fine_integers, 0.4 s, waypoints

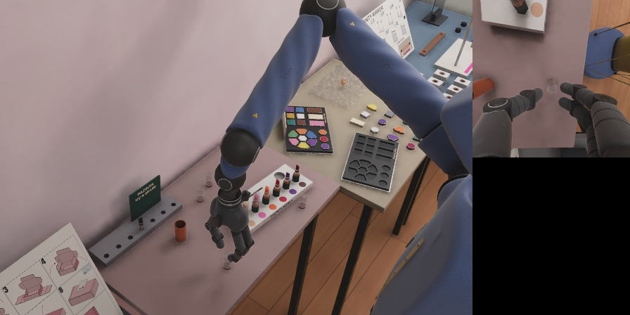R 585 56 83, -3 2 -100, -99 11 3, 29, tips 0 -26 176, 15 25 178, -15 25 178. Camera 105 819 1211, 39 -64 -66, -83 -56 4
58513,5608,8266,20979,-23324,-575,2916,0,-2643,17649,1517,2512,17797,-1517,2534,17777

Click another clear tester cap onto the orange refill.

58606,5603,5057,20980,-23331,-582,2937,0,-2652,17646,1517,2498,17801,-1517,2577,17793
